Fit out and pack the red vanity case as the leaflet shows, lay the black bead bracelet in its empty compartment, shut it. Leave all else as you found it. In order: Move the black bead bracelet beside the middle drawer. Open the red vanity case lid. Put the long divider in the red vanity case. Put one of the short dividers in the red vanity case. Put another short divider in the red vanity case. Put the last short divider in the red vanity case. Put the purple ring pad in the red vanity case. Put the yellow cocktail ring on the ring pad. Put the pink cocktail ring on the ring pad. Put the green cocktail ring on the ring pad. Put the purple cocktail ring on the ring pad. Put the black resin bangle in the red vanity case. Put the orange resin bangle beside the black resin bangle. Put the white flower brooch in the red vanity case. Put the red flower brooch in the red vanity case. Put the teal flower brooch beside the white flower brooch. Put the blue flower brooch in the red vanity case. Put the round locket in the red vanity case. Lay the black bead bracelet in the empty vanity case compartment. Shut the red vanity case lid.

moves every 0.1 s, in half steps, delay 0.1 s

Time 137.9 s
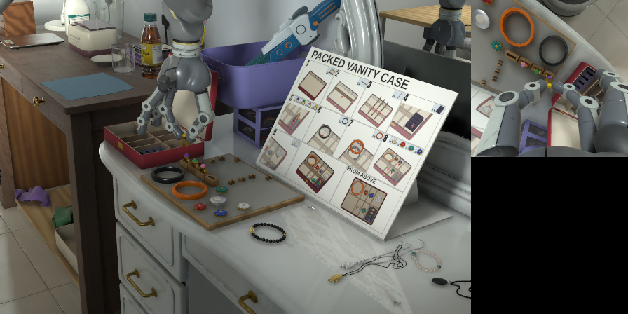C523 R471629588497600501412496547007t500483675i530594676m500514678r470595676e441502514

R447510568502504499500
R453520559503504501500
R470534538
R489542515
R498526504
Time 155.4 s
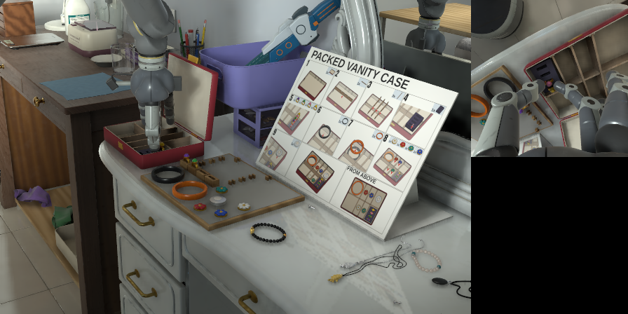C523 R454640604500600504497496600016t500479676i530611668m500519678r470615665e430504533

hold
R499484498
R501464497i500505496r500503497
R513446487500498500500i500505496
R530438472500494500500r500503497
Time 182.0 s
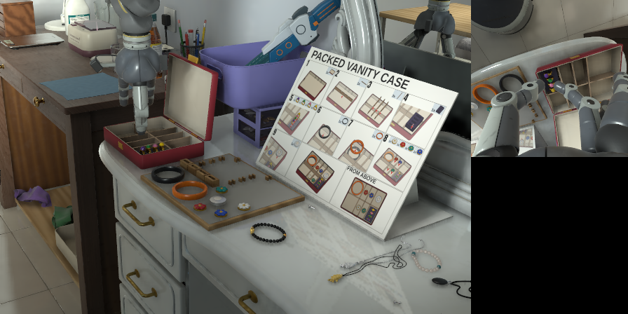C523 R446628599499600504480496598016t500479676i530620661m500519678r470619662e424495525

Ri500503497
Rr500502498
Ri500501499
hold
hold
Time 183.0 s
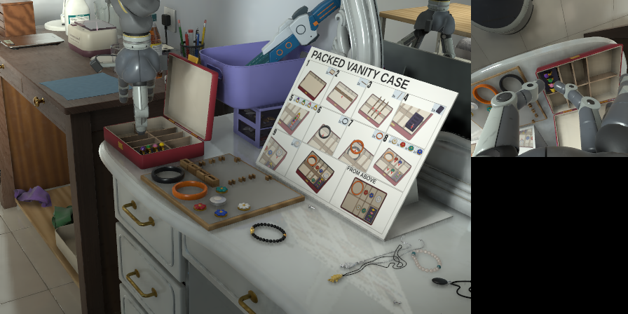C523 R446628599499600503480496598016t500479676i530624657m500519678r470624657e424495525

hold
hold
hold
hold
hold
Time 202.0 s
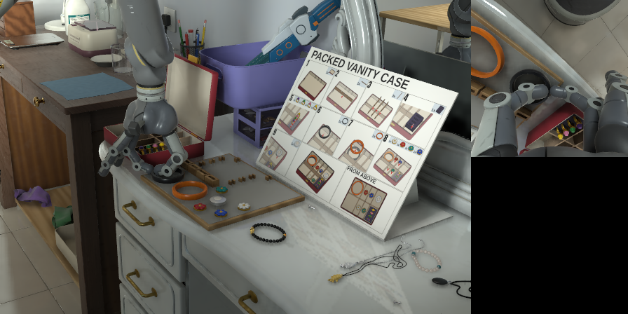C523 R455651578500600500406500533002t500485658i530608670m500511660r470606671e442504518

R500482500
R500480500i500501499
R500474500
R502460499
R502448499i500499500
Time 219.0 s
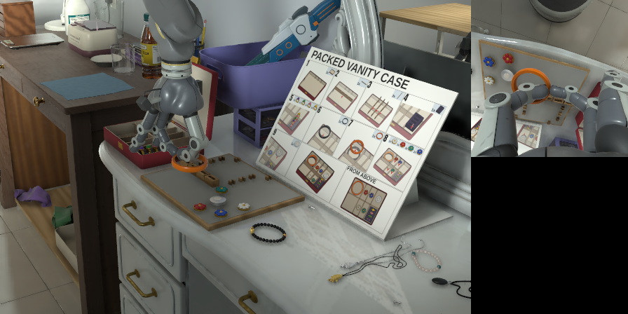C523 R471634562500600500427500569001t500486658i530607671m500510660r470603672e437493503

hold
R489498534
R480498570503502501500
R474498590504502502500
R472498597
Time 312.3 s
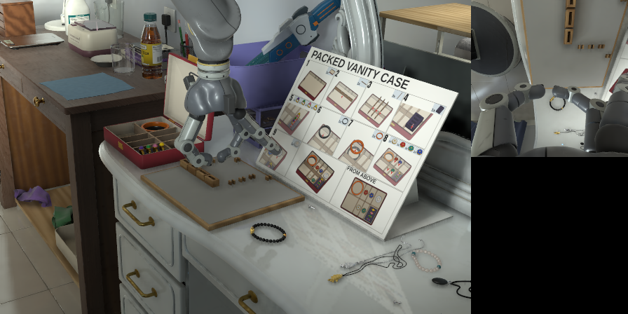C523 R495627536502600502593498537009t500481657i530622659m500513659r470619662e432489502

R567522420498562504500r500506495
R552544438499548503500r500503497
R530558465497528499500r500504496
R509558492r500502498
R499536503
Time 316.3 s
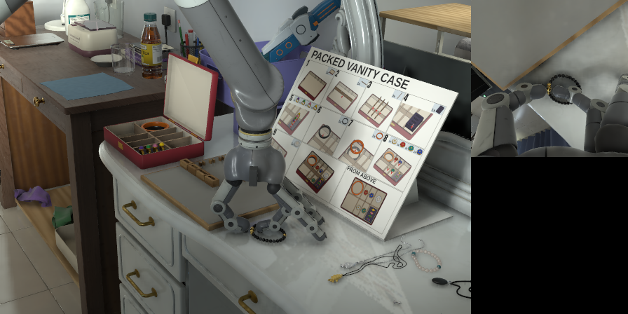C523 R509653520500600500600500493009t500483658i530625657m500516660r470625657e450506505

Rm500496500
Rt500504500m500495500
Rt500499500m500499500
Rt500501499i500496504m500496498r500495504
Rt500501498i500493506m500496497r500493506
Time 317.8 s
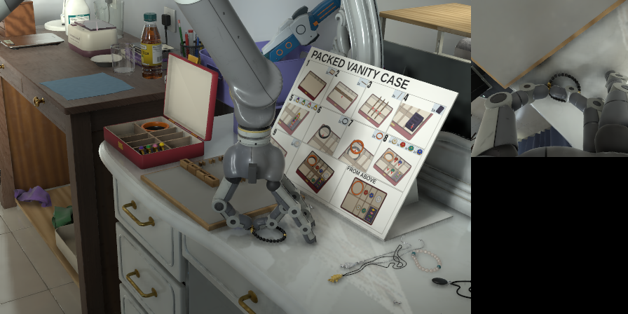C523 R508651520501600500600499493001t500486658i530606671m500511660r470606671e449505504

R500466500
R500448500
R500432500
R500422500
R500424500
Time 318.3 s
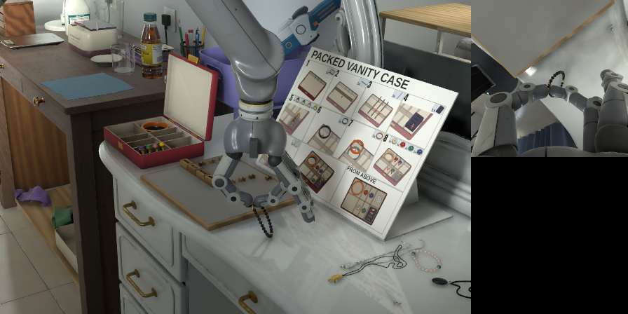C523 R508638520501600500600500493001t500487658i530602673m500511660r470602673e443498502

R500432500
R500454500
R501482502
R501498502
hold
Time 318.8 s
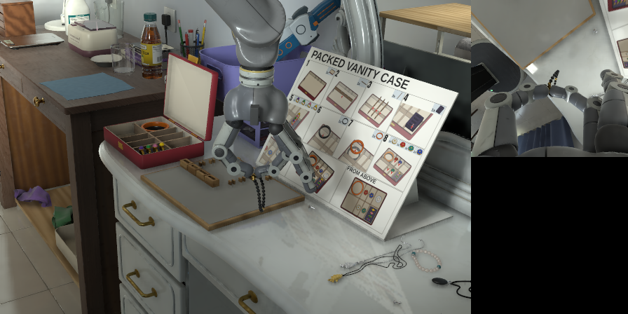C523 R508625520500600500600500492001t500487658i530602673m500511660r470602673e436492500

hold
hold
hold
hold
hold
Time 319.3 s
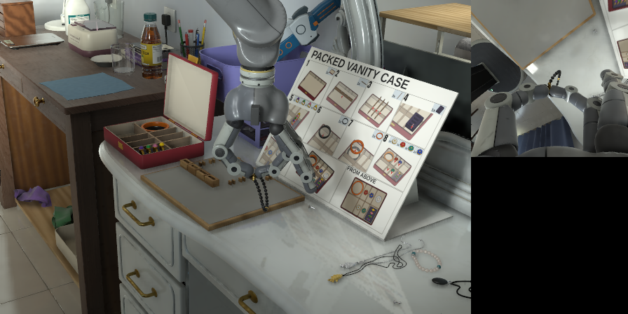C523 R508625520500600500600500493001t500487658i530602673m500511660r470602673e436492500

hold
hold
hold
hold
hold
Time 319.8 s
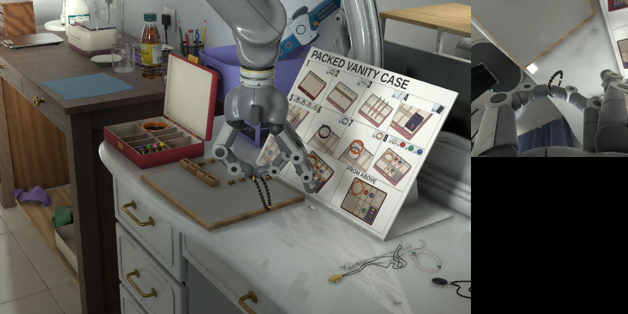C523 R508625520500600500600500493001t500487658i530602673m500511660r470602673e436492500

hold
hold
hold
R498498504500498500500
R482494527500488500500
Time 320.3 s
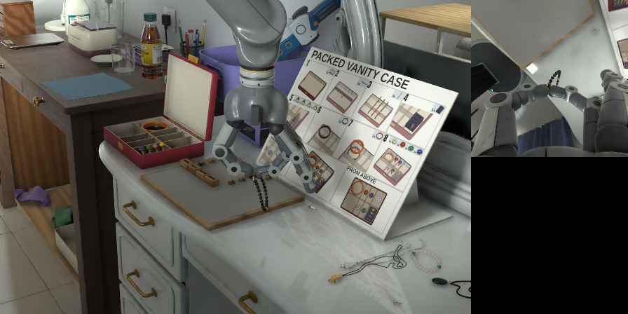C523 R508625520500600500600500493001t500487658i530602673m500511660r470602673e436492500

R466488553500476500500
R455484569500468500500
R448484577500464500500
R449484578500464500500
R448484579500466500500
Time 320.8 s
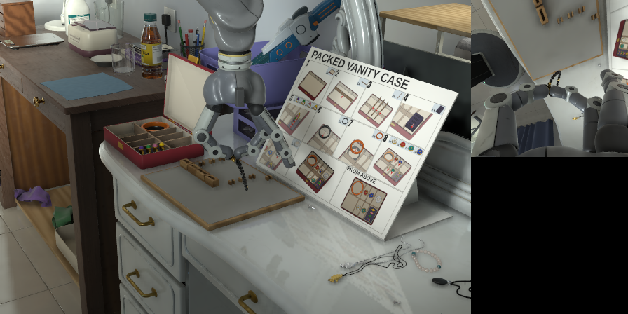C523 R497621536500600500598500520001t500487658i530602673m500511660r470602673e430489503

R448486579498466501500
R448486579499464503500
R449488578501464502500
R449490578500464500500
R448490579500464500500
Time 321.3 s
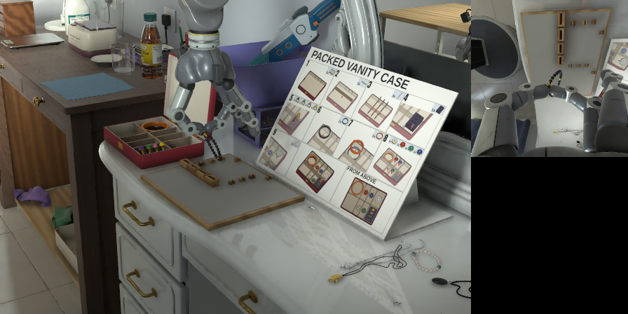C523 R481617561500600500583500555001t500487658i530602673m500511660r470602673e423487510

R448494579501466502500
R449496578501464502500
R450496580502464499500
R448498579502466499500
R448500579500466500500
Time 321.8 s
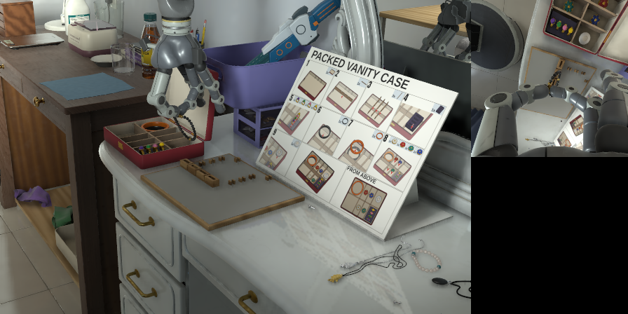C523 R468616581500600500562500578001t500487658i530602673m500511660r470602673e421488516

R449502578500464500500
R449504578501464502500
R448508579501464502500
R449512578502464499500
R448514579502464499500
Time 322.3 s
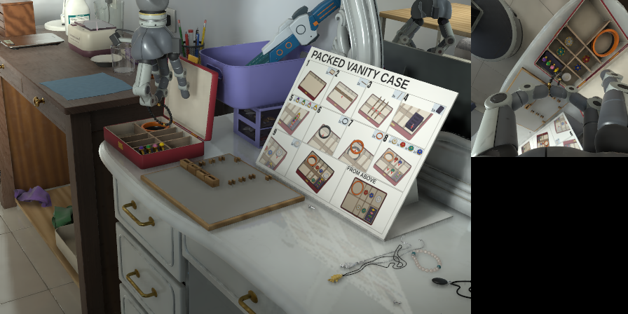C523 R452618605500600500528500596001t500487658i530602673m500511660r470602673e420495529

R449514578502464499500
R449516578500466500500
R449516578500466500500
R449516578502464499500
R450518575503466501500
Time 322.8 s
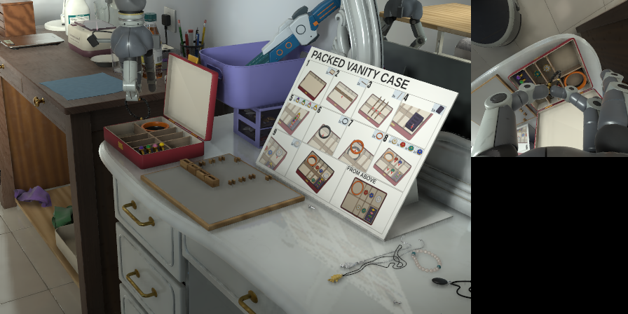C523 R439622625500600499497501600001t500487658i530602673m500511660r470602673e419503540

R460530559503474501500
R475538539502482499500
R488526518
hold
hold
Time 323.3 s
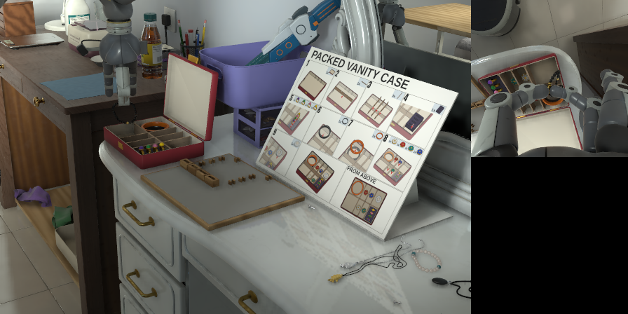C523 R431629637500600500479500598001t500487658i530602673m500511660r470602673e417514551

hold
hold
R500500500500498500500
hold
hold
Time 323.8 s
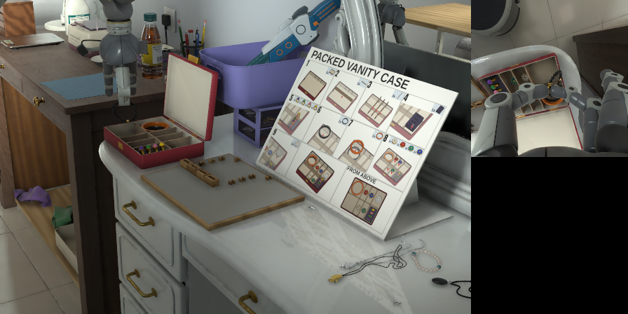C523 R431629637500600500478500598001t500487658i530602673m500511660r470602673e417514551

hold
hold
hold
hold
hold
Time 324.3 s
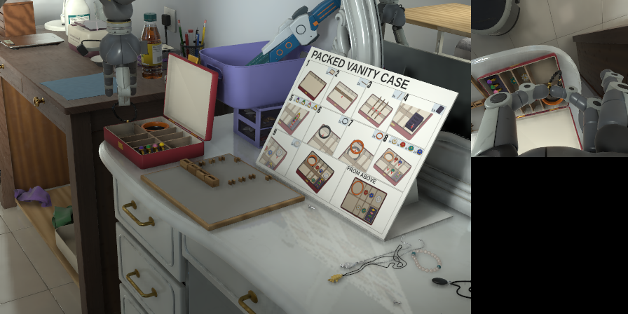C523 R431629637500600500478500598001t500487658i530602673m500511660r470602673e417514551

hold
R500516500
R499534498
R499542496
R502536492
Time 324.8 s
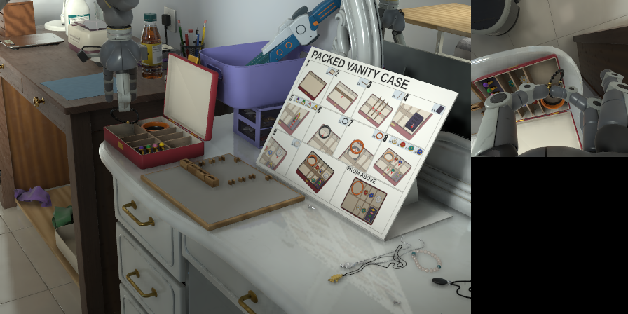C523 R431635637500600500478500598001t500487658i530602673m500511660r470602673e418516552

R504526485
R505522479
R504520478
R503518479
R503518483
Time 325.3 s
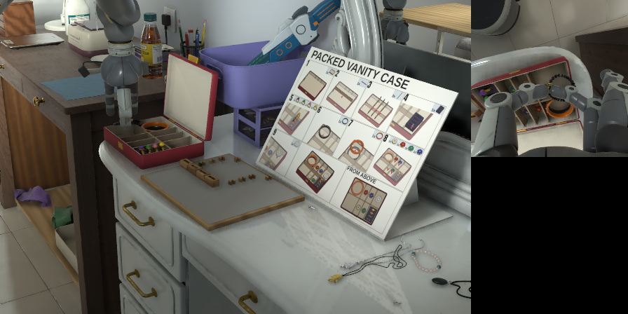C523 R432641632500600500478500598001t500487658i530602673m500511660r470602673e419517551

R504516485
R503510491
hold
R500500500
hold
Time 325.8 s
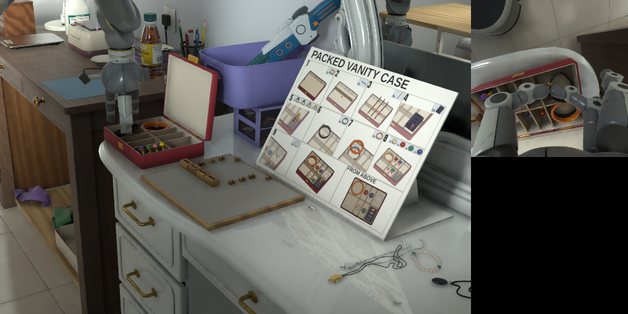C523 R433644630500600500478500598001t500487658i530602673m500511660r470602673e421516551

hold
hold
Rt500502499m500497498
Rt500501500m500499500
Rt500498500m500501500
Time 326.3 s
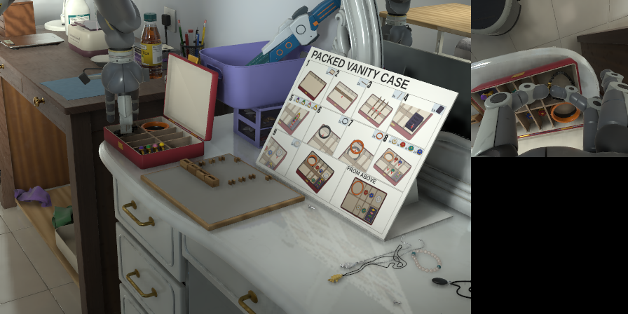C523 R432644630500600500478500598001t500487658i530602673m500511660r470602673e421516551

Rt500497500m500503500
Rt500495500m500505500
Ri500508495m500505500r500509495
Ri500515490r500515490
Ri500516489r500514490
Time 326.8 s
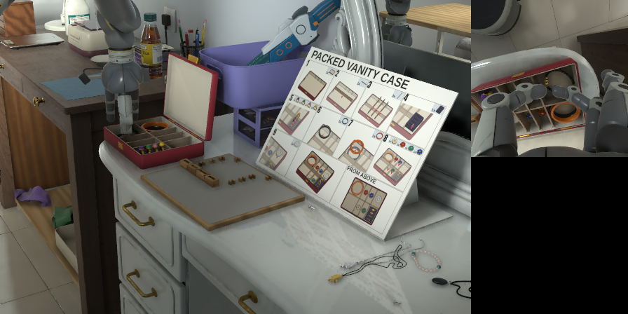C523 R432644630500600500478500598010t500482658i530605671m500515660r470606671e421516551

Ri500514489r500512491
Ri500509493r500510492
R500492500i500506495
R500478500r500504496
R500460500i500502499
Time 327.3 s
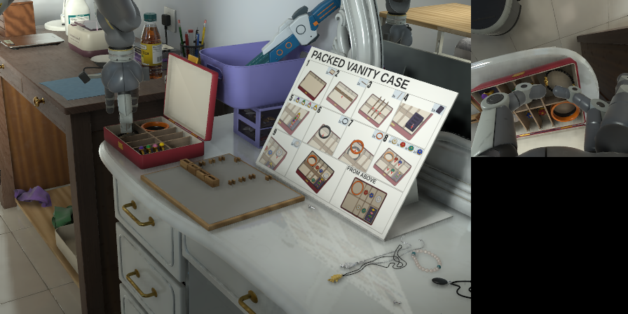C523 R433642630500600500478500598011t500482658i530623658m500516660r470623658e420515550

R499446498
R499444498r500501499
R500448500
R500462500
hold
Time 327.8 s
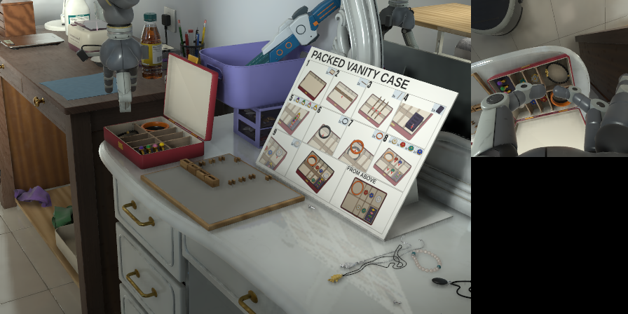C523 R432628630500600501478500598011t500482658i530625657m500516660r470624657e418508546

R500498500
hold
hold
hold
hold
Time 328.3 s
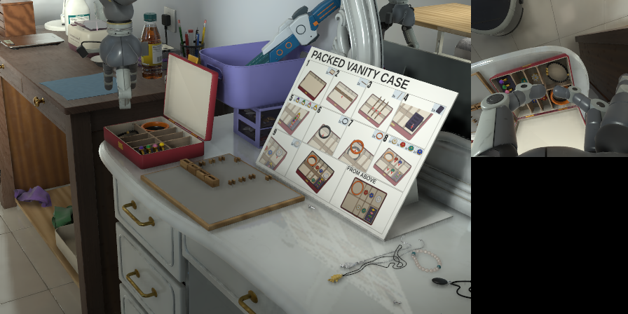C523 R432628630500600500478500598011t500482658i530625657m500516660r470624657e418508546

hold
hold
hold
hold
hold
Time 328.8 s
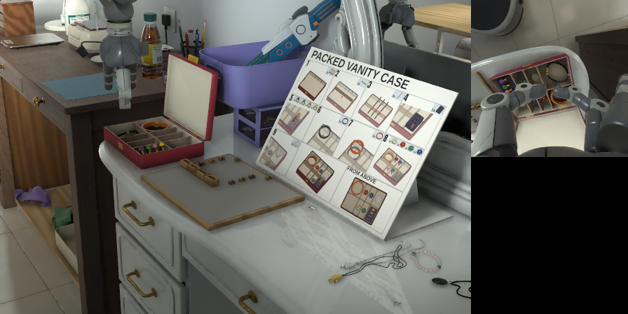C523 R432628630500600500478500598011t500482658i530625657m500516660r470624657e418508546

hold
hold
Rt500499501m500501501
Rt500490510i500495505m500510509r500495505
Rt500468520i500484512m500534519r500484512
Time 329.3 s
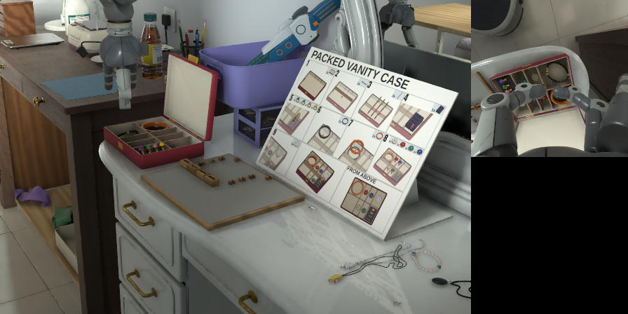C523 R432628630500600500478500598012t500481658i530625657m500517661r470624657e418508546

Rt500445520i500475517m500555519r500473518
Rt500439510i500475515m500561508r500474516
Rt500454500i500480510r500481510
Rt500474495
Rt500489496m500507498r500495502
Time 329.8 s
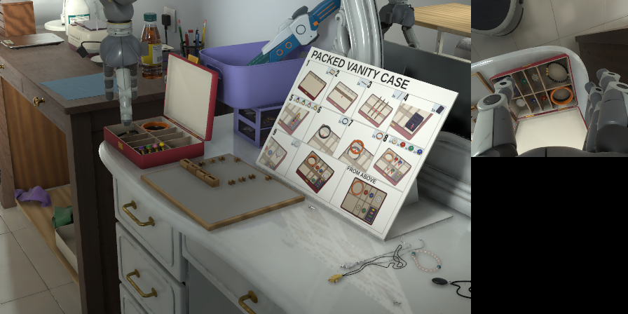C523 R432628630500600500478500598148t500415679i530594677m500586679r470594677e418508546

Rt500495498m500503499
hold
hold
hold
hold
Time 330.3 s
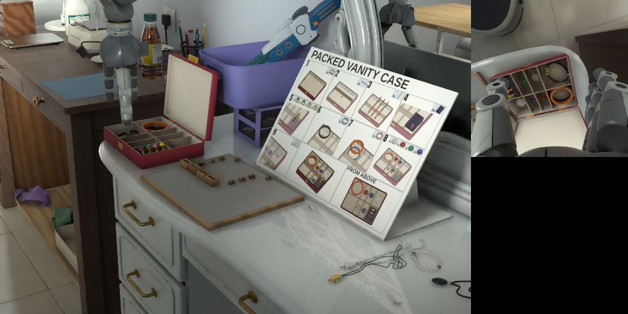C523 R432628630500600500478500598152t500407676i530591678m500590678r470591678e418508546

hold
hold
hold
hold
hold
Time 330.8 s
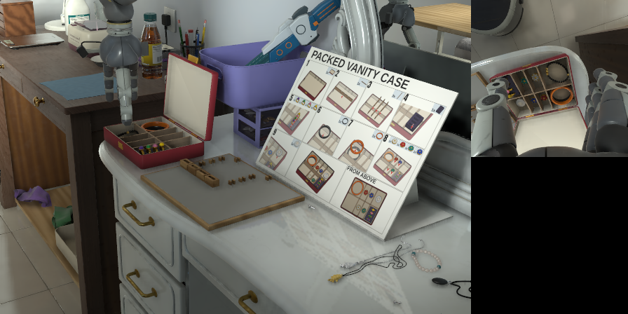C523 R432628630500600500478500598152t500407676i530591678m500590678r470591678e418508546

hold
hold
hold
R508462502500508500500t500509500i500491500m500492500r500491500
R517422503503516501500t500512500i500487500m500488500r500487500e498472475
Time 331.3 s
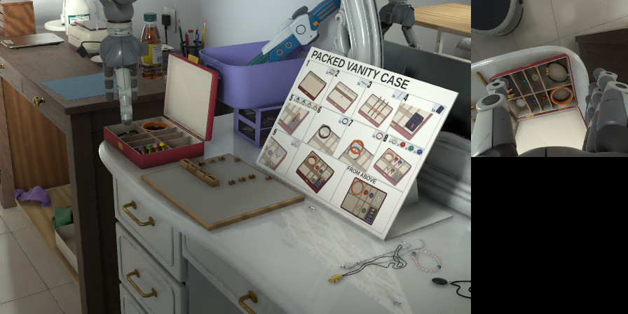C523 R433628629500600500479500598152t500407676i530591678m500590678r470591678e418508546

R524392503503522501500t500511500i500488500m500489500r500489500e495464467
R532386505503530501500t500509500i500489500m500489500r500489500
R550394512506546498500t500507500i500488500m500489500r500489500
R567412513508562497500t500507500i500488500m500489500r500489500
R577440513509572496500t500506499i500488500m500489500r500489500
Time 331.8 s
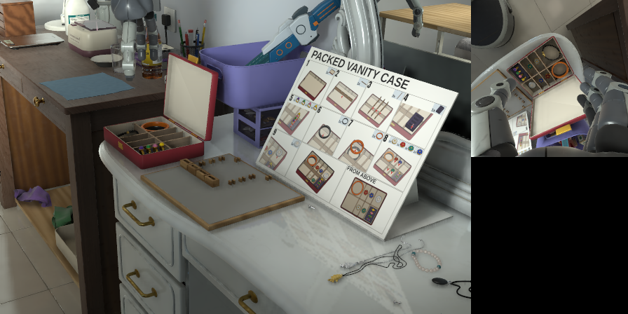C523 R443599632502600505513495599124t500423677i530570678m500570678r470571678e416500538

R581468515509576496500t500507499i500488500m500489500r500489500
R582488517510576493500t500508499i500488500m500489500r500489500
R579500516510574493500t500509500i500488500m500489500r500489500
R565504514508562494500t500510500i500488500m500489500r500489500
R547504509507544495500t500510500i500488500m500488500r500489500
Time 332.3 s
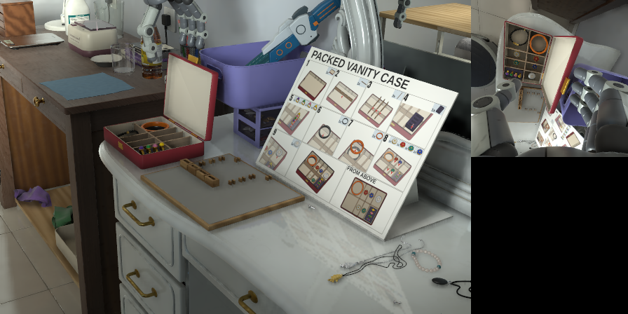C523 R465592636512599509574485565097t500434676i530552678m500554678r470554678e416503542

R525500505505524497500t500511500i500495500m500488500r500488500
Rt500511500i500495500m500495500r500495500
Rt500510500i500496500m500495500r500495500
R500500500t500511500r500497500
Rt500501500i500499500m500499500r500499500
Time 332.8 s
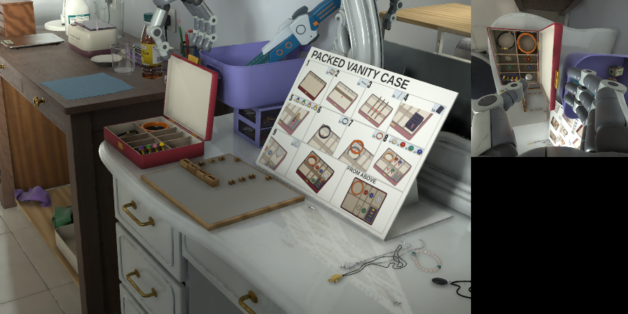C523 R470593637515598509583483552068t500450676i530542678m500542678r470542678e417505544

Rt500503499i500497499m500497499r500496499
Rt500503500i500499500m500499500r500499500
R500500500t500505500r500499500
Rt500505500
Rt500501500i500499500m500499500r500499500
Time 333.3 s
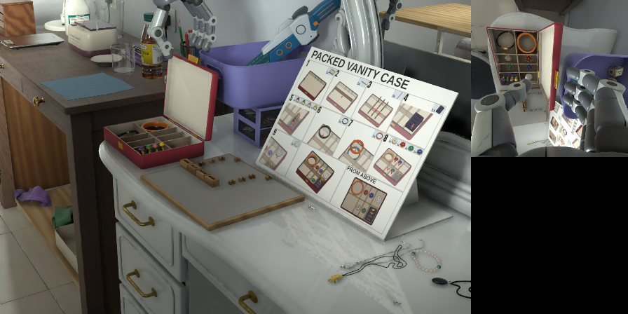C523 R470593637515598510583483553063t500454676i530540678m500540678r470541678e417505544

Rt500504500i500498500m500498500r500497500
Rt500502500i500501500m500501500r500500499
Ri500501500m500501500r500501500
hold
hold
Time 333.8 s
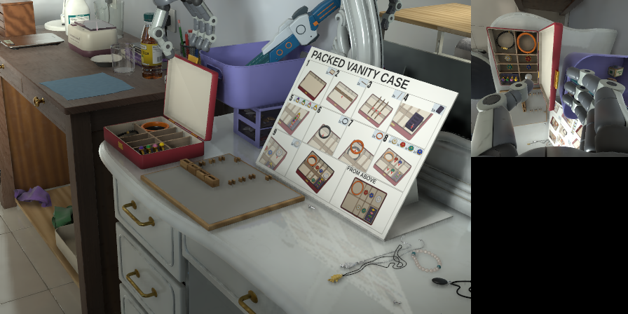C523 R470593637515598510583483553060t500457676i530540678m500540678r470540678e417505544

hold
hold
hold
hold
hold
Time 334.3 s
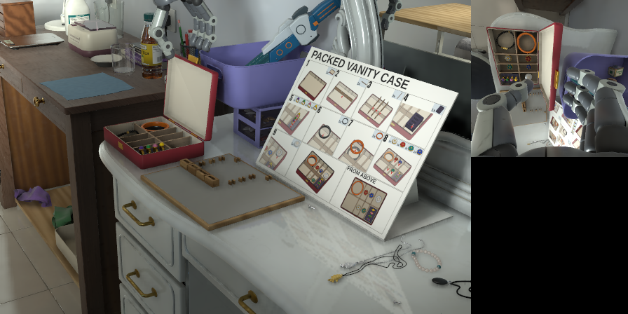C523 R470593637515598510583483553060t500457676i530540678m500540678r470541678e417505544

R493518497
R484534491
R465526478
R447508466
R435508457
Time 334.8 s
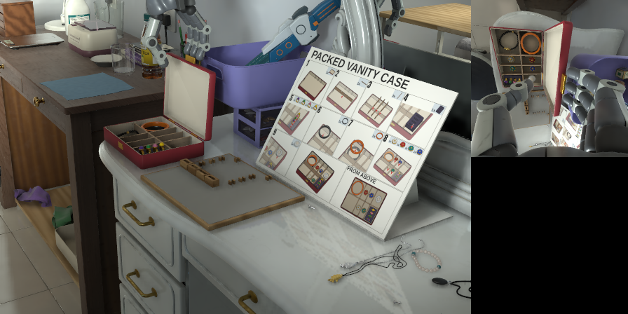C523 R464598634515598510583482553061t500457676i530540678m500541678r470541678e415503542

R432522457
R436542459501500494500
R444558463505500489500
R450570469508500487500
R455576473508500487500
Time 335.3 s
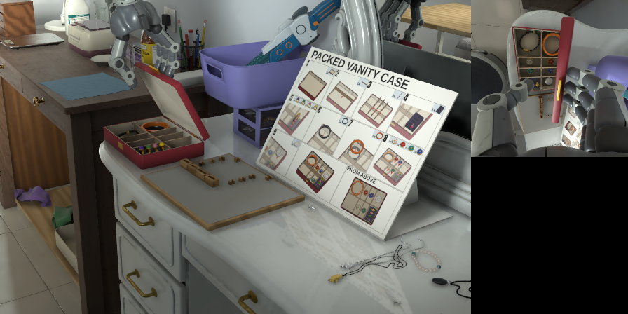C523 R447609623521597513582476552061t500457676i530541678m500541678r470541678e405492534

R459580472508500490500
R461580475504500492500
R470574481504500492500
R479568487504500495500
R486554490502500496500t500501500
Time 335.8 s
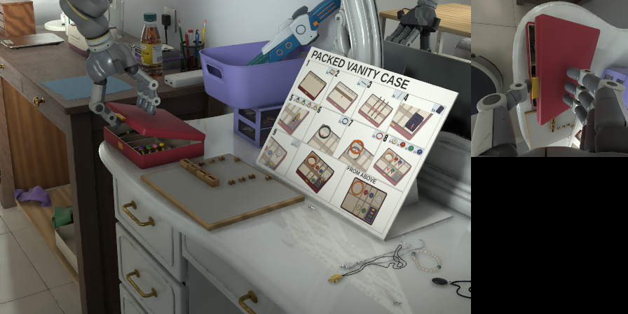C523 R437632617529594519579466550061t500457676i530541678m500541678r470541678e395494541

R490540492502500496500
R488526493502500496500
R486512490t500501500
R482492488501500497500
R478470486502500496500
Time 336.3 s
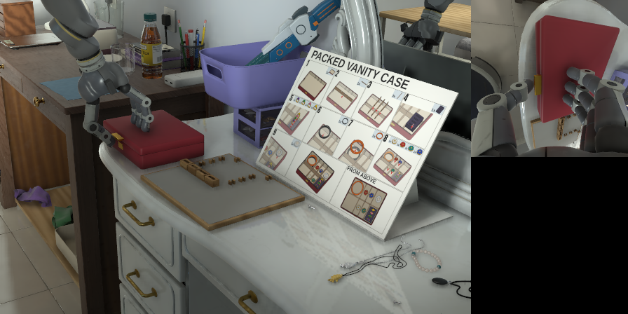C523 R433638614532593520578462549060t500457676i530541678m500541678r470541678e388496544

R477446484504500495500
R475428485504500495500
R478428486503500493500e480458446
R482440488503500493500e486468454
R491466494e489484473
